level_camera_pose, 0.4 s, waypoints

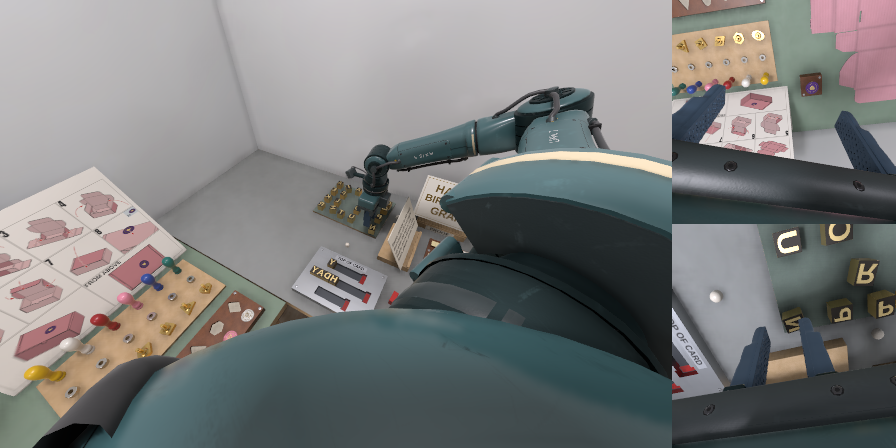R 105 519 472, 0 100 0, 50 0 87, 30. L -561 193 -31, 0 100 0, -75 0 -66, 110. Base. Head -41 49. Camera 594, 0 75 66, 100 0 0
R526630368500600500550500587030 L360548242500600500425500434110 B500500500 E500500

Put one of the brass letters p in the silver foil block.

R537632380500600500550500587030
